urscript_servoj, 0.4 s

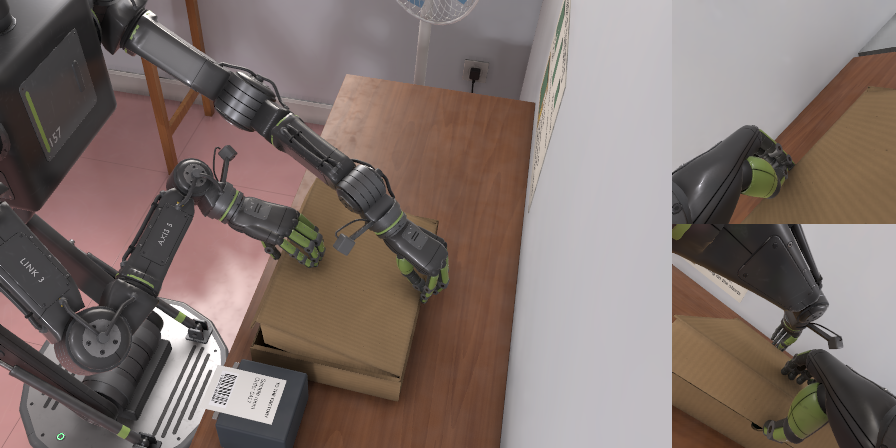R joints 45 19 -76 115 -8 -92 76, 471 -1 108, 37 1 -93, 93 1 37, 69, tips 15 6 125, 21 89 125, 4 90 125, -13 90 122, -27 90 109. L joints 59 0 -53 43 23 -45 27, 700 2 61, 17 -3 -99, -95 26 -17, 0, tips 14 -54 117, 24 -50 125, 4 -49 124, -12 -47 122, -28 -49 109. Torso joints 410. Base. Camera 734 -757 1041, -17 66 -73, 97 25 0
servoj([0.7913, 0.3297, -1.3267, 1.9987, -0.1471, -1.6127, 1.3273]) # right
rq_move(72) # right
set_thumb([0.015, 0.006, 0.125]) # right
set_index([0.021, 0.089, 0.125]) # right
set_middle([0.004, 0.090, 0.125]) # right
set_ring([-0.013, 0.090, 0.122]) # right
set_little([-0.027, 0.090, 0.109]) # right
servoj([1.0327, -0.0059, -0.9257, 0.7584, 0.4085, -0.7938, 0.4662]) # left
rq_move(255) # left
set_thumb([0.014, -0.054, 0.117]) # left
set_index([0.024, -0.050, 0.125]) # left
set_middle([0.004, -0.049, 0.124]) # left
set_ring([-0.012, -0.047, 0.122]) # left
set_little([-0.028, -0.049, 0.109]) # left
set_torso([0.410])
set_base([0.000, 0.000, 0.0000])

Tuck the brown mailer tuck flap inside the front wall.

servoj([0.7899, 0.3305, -1.3301, 1.9817, -0.1709, -1.5922, 1.3363]) # right
rq_move(106) # right
set_thumb([0.015, 0.009, 0.125]) # right
set_ring([-0.013, 0.089, 0.122]) # right
set_little([-0.027, 0.091, 0.109]) # right
servoj([1.0233, 0.0014, -0.9276, 0.7790, 0.4018, -0.8009, 0.4749]) # left
set_thumb([0.011, -0.043, 0.120]) # left
set_index([0.026, -0.054, 0.126]) # left
set_middle([0.004, -0.052, 0.125]) # left
set_base([0.000, 0.000, -0.0001])
